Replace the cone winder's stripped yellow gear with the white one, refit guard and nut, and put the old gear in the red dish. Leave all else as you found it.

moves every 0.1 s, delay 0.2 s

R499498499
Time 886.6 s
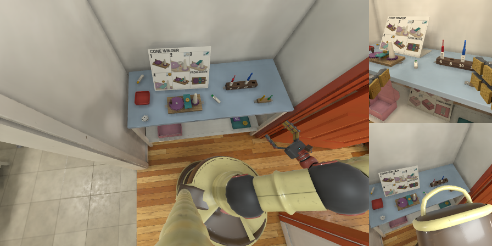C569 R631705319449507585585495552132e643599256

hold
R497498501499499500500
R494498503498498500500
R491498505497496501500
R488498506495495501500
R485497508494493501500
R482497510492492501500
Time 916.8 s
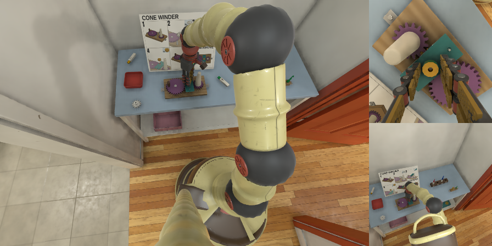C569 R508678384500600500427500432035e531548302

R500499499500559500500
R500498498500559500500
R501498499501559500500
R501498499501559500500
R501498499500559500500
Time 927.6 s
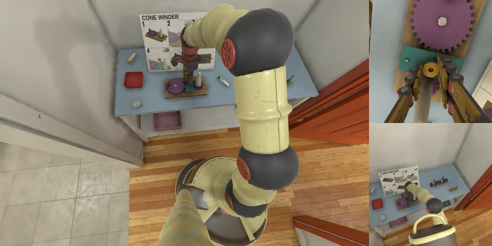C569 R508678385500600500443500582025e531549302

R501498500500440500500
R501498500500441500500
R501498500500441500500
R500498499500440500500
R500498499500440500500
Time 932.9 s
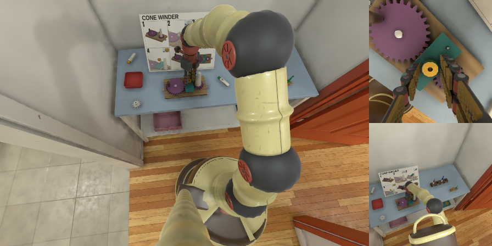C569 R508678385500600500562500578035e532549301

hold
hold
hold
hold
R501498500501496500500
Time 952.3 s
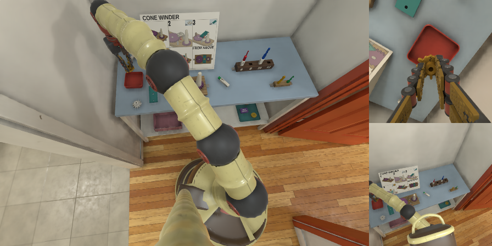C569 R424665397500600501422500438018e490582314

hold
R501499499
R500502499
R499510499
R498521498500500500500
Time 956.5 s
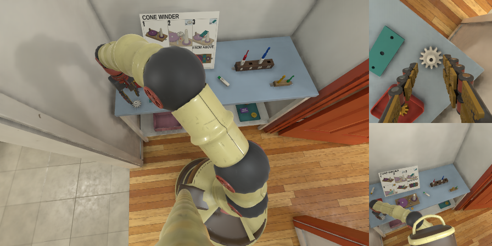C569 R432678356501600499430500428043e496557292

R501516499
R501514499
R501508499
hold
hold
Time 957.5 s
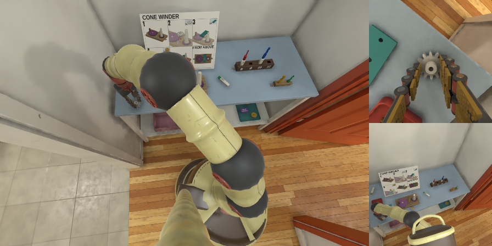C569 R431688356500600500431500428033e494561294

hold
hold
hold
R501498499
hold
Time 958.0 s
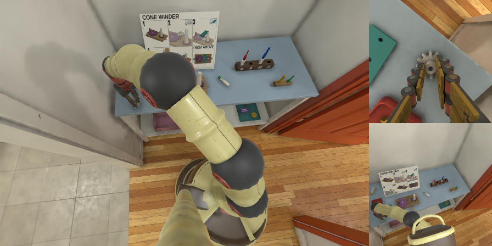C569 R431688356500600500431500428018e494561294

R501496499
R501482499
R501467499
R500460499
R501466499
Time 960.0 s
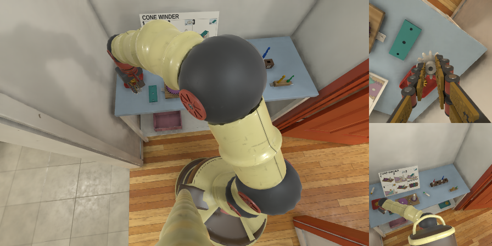C569 R444658362482596522423500436018e518539276

R540498515513510511500
R541498516512510510500
R541498516510510509500
R541498515501510503500
R541499514491511497500
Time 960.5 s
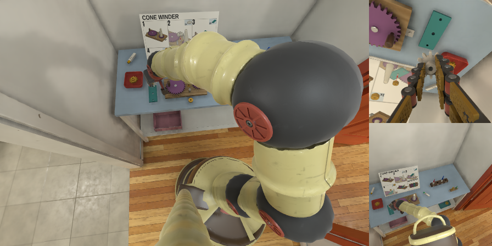C569 R465657370470584546413496451018e531535268

R541499514485511494500
R541499514484510493500
R541498514484510493500
R541498513484510492500
R541499513484510492500
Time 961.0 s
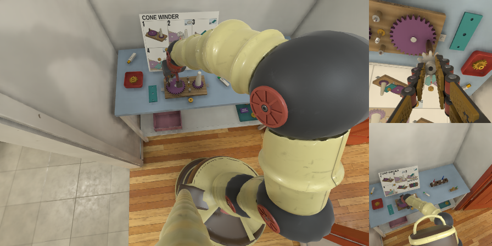C569 R486658377482592534405493469018e534536275

R540502513484510493500
R535511511484509493500
R527521508486507494500
R516529504489504495500
R506528501493501497500
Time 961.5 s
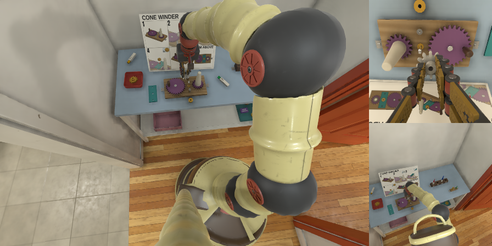C569 R505661384496600508401498486018e534542292

R501517498
hold
hold
R501498499
hold
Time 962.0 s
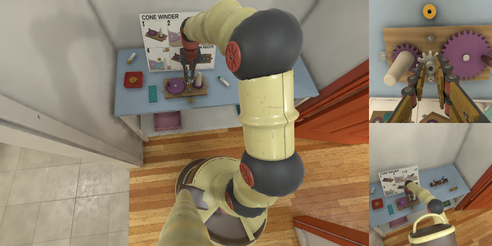C569 R508671384500600500401500488018e532546298

hold
hold
R500498499
R500499500
hold
hold
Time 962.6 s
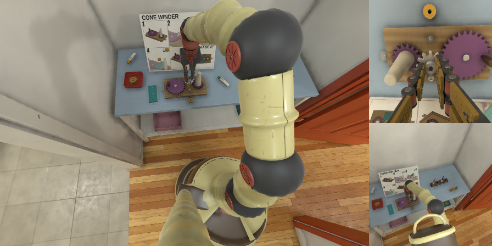C569 R508671385500600500401500488018e532547298

hold
R501498498
R501501498
R501503498
R501504499
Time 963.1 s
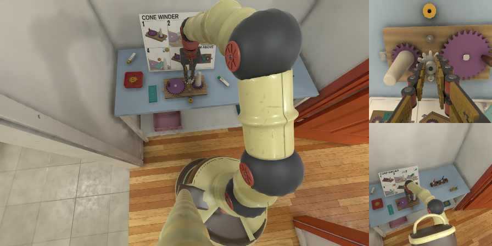C569 R508671385500600500401500488018e532547298

R500503499
R500503499
R501504498
R501504499
R501504499
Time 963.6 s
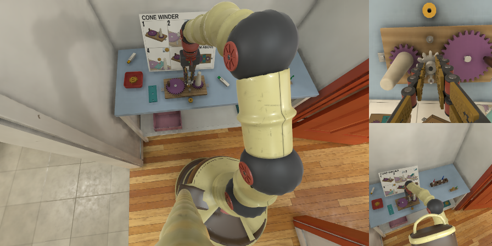C569 R508674385500600500401500488018e532548299

R500503499
R500504499
R501504499
R501504499
R501503499
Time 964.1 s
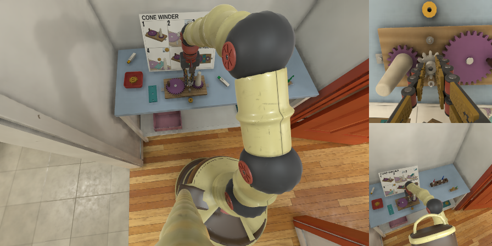C569 R508677385500600500401500488018e531549301

R500503499
R500504499
R500504499
R501504499
R501503499
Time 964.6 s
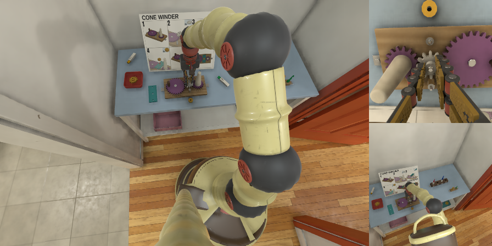C569 R508680385500600499401500488018e531551302

R501503499
R500503498
R500504498
R501503499
hold
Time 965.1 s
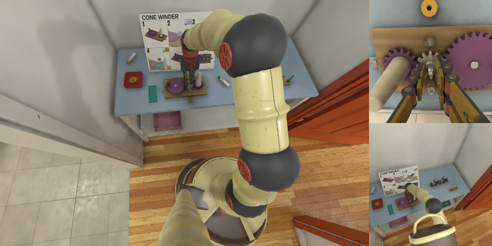C569 R508683384500600500401500488018e531552303

hold
R501498499
hold
hold
hold
R500498499500500500514
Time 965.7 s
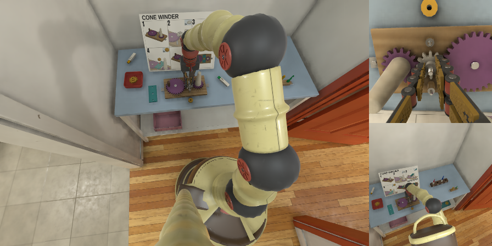C569 R508683385500600500401500488018e531552303

hold
hold
hold
hold
hold
R501493499
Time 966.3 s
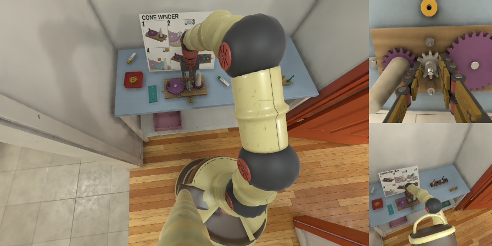C569 R508683385500600499401500488032e531552303

R501480499502500500500
R498466498503500501531
R492455495503500501500
R482456492504500502500
R468468488505500503500
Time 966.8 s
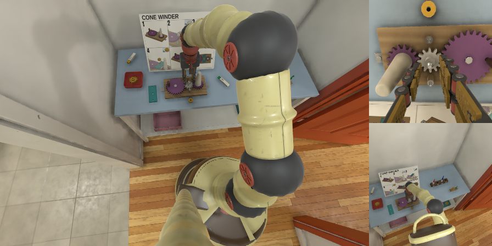C569 R507674384499600502401500488032e532548299

R457483483505500503500
R451493481505500503500
R451497481504500503500
R452499480
R452498480498500501500
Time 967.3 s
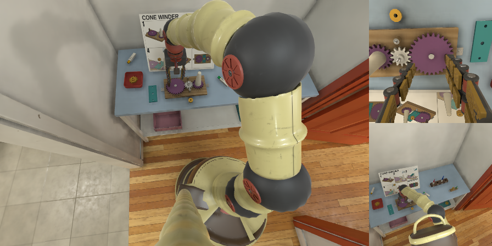C569 R485663377495599512401496488063e527541286

R451498480496500499500
R452502480494500498500
R455508481494500498500
R465515485494500498500
R482522491495500498500
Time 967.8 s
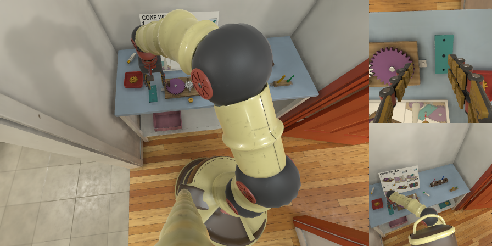C569 R459664367498600505401498489063e515545288

R495522496496500499500
R502512498498500500500
R502501499
hold
hold
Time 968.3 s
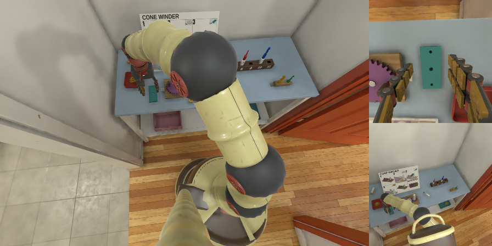C569 R455672365500600499401500489063e509550292

hold
R500515500500500500497
R500530500
R500536499
R500529500
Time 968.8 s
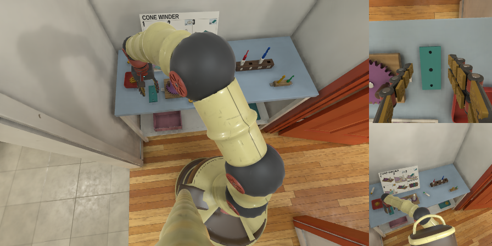C569 R454679365500600499401500489063e507553295

R501523499
R501518499
R501510499
hold
hold
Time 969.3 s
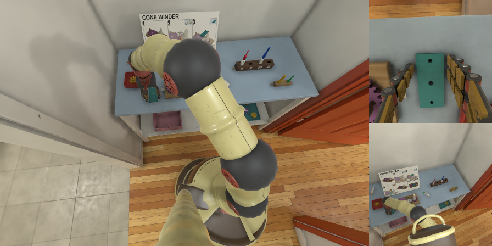C569 R454691365500600499401500489060e505558298

R501498499500500500460
R500498499500500500460
R500498499500500500460
hold
hold
R501498499501500500460
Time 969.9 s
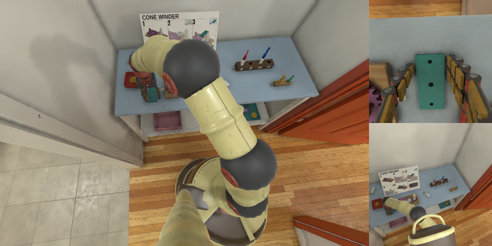C569 R454691365500600499401500489057e505559298

R501498499501500500490
R501498499500500500490
R501498499500500500490
hold
R500496499
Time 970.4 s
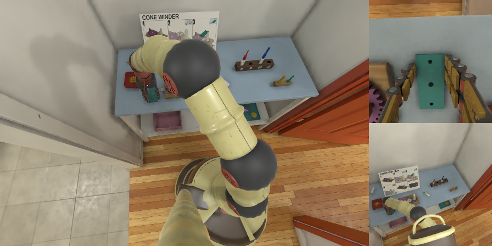C569 R454691365500600500401500489049e505558298

R500485499
R501472499
R501467499
R501471499
R500483499
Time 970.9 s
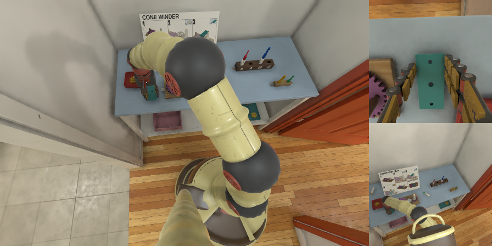C569 R454683365500600500401500489049e507554295

hold
R501499499
hold
hold
hold
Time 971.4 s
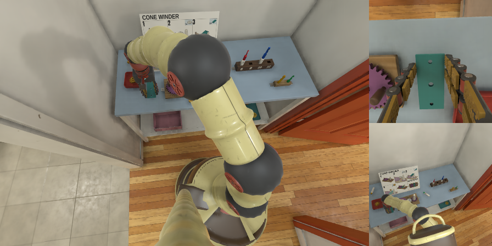C569 R454679365500600500401500489049e508553294

hold
R501497498
hold
hold
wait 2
R501481499501500501500
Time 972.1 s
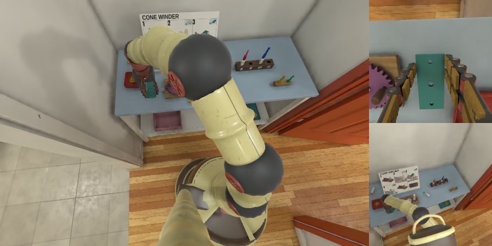C569 R455678365500600500401500489049e508553294

R504464500502500502500
R517456503504500502500
R533465506504500502500
R546478510505500503500
R554491511504500502500
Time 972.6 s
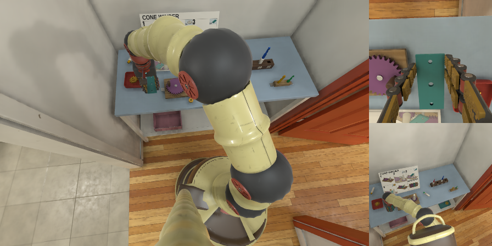C569 R461664366497600505401498488049e516545287

R557498511503500501500
R556499511
R557498511499500498500
R557500510497500496500
R554506510496501496500
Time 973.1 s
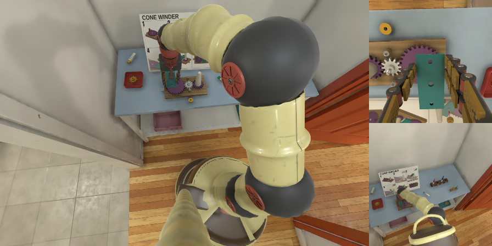C569 R487663372494599509401495488049e527540284

R547515509495501496500
R530523505495500497500
R512527501497500497500
R502518498499500498500
R499506498
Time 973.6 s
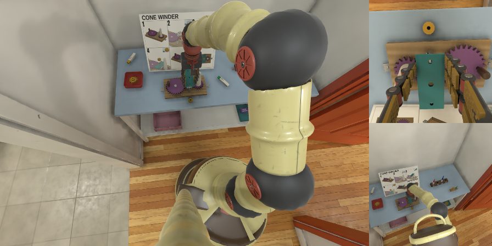C569 R509672376499600500401499489049e533544292

R500497499
hold
hold
R500501500500499500500
R500502500
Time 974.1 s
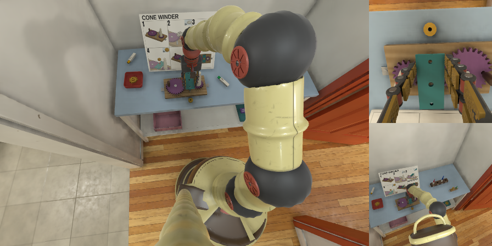C569 R509674376500600500401500489049e533544293

R500503500
R501503500
R501504499
R501505499
R500504498
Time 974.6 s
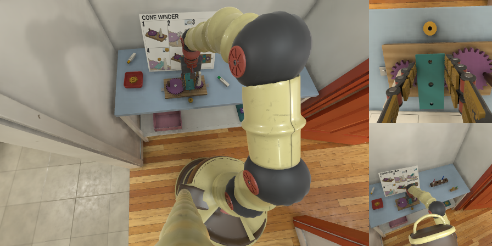C569 R509676376500600500401500488049e533545294

R500504499
R501504499
R501504499
R501504499
R500503499
